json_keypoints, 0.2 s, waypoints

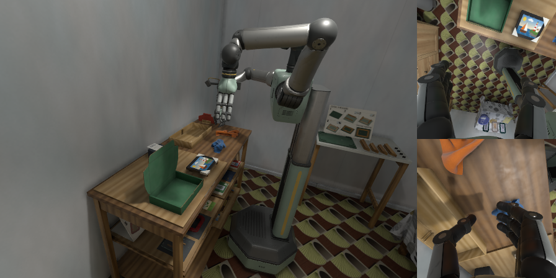R 493 -317 163, 1 0 -100, -83 55 -1, 38, tips 0 -29 145, 23 27 146, 0 27 146, -23 27 147. L 365 444 524, 0 0 -100, 0 -100 0, 126, tips 0 76 145, 23 -74 147, 0 -74 147, -23 -74 147. Base. Camera 275 1311 798, 16 -89 -43, -98 -21 6
{"right": {"points": [491.8, -317.0, 283.3, 516.9, -333.3, 163.6, 468.6, -301.2, 163.1], "thumb": [0.0, -28.6, 145.3], "index": [23.0, 27.0, 146.4], "middle": [0.0, 27.0, 146.4], "ring": [-23.0, 26.9, 146.6]}, "left": {"points": [364.8, 444.6, 643.7, 364.6, 371.4, 523.7, 364.7, 517.5, 523.6], "thumb": [0.0, 75.7, 144.9], "index": [23.0, -74.1, 146.5], "middle": [0.0, -74.1, 146.5], "ring": [-23.0, -74.1, 146.5]}, "base": [0.0, 0.0, 0.000]}

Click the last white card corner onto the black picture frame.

{"right": {"points": [492.3, -316.5, 283.2, 517.9, -332.3, 163.4, 469.2, -300.1, 163.0], "thumb": [0.0, -28.8, 145.2], "index": [23.0, 27.1, 146.3], "middle": [0.0, 27.1, 146.3], "ring": [-23.0, 26.7, 146.5]}, "left": {"points": [366.1, 446.0, 642.8, 365.9, 372.9, 522.9, 365.9, 519.0, 522.7]}, "base": [-12.1, -56.6, 0.096]}
